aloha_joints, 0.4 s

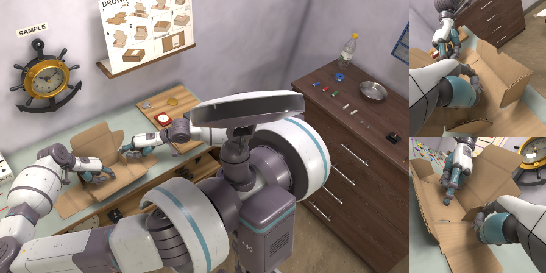R joints 53 47 -64 107 46 -26 8, 642 -55 11, 22 28 -94, 61 71 35, 0, tips 45 95 118, 32 130 152, 7 50 80. L joints 67 48 -69 93 98 -60 -63, 626 157 11, 0 -2 -100, 7 100 -2, 0, tips 45 -96 117, 38 -138 149, 8 -50 80. Torso joints 516. Base. Camera -292 508 1367, 47 -49 -74, -63 -77 11
[1.178, 0.838, -1.208, 1.627, 1.703, -1.047, -1.103, 0.00, 0.045, -0.096, 0.117, 0.038, -0.138, 0.149, 0.008, -0.050, 0.080, 0.923, 0.829, -1.118, 1.863, 0.802, -0.454, 0.144, 0.00, 0.045, 0.095, 0.118, 0.032, 0.130, 0.152, 0.007, 0.050, 0.080, 0.516, 0.000, 0.000, 0.000]

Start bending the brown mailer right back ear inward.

[1.196, 0.829, -1.247, 1.639, 1.613, -1.047, -1.034, 0.00, 0.045, -0.096, 0.118, 0.037, -0.131, 0.152, 0.007, -0.050, 0.080, 0.942, 0.910, -1.102, 2.016, 0.812, -0.529, 0.175, 0.00, 0.045, 0.096, 0.117, 0.046, 0.141, 0.147, 0.007, 0.050, 0.081, 0.515, 0.000, 0.000, 0.001]
